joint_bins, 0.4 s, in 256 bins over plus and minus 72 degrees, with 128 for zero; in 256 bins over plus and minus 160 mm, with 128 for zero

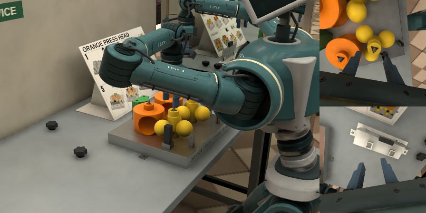R joints 112 53 -101 87 -77 98 1, 492 -317 190, -1 0 -100, 54 -84 -1, 37. L joints 110 39 -90 127 -70 91 -33, 318 110 170, 0 0 -100, -86 51 0, 52. Torso joints 364. Base. Camera -236 1103 644, 47 -79 -40, -86 -52 1

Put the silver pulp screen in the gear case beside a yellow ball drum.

122 125 127 117 125 123 69 86 127 143 129 113 125 139 100 120 128 128 128 128
